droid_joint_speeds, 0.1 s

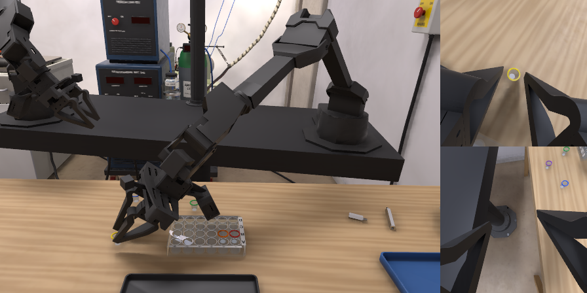R joints 36 5 121 50 49 76, 295 -150 122, -14 62 -77, 95 29 6, 66. L joints 38 50 66 36 32 126, 540 19 23, 26 -60 -76, -91 -41 1, 31. Camera 934 225 364, -91 -11 -40, -13 99 3

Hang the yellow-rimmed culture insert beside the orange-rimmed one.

[0.00, 0.00, 0.00, 0.00, 0.00, 0.00, 0.00, 0.00, 0.00, 0.00, 0.00, 0.00, 0.00, 0.72]
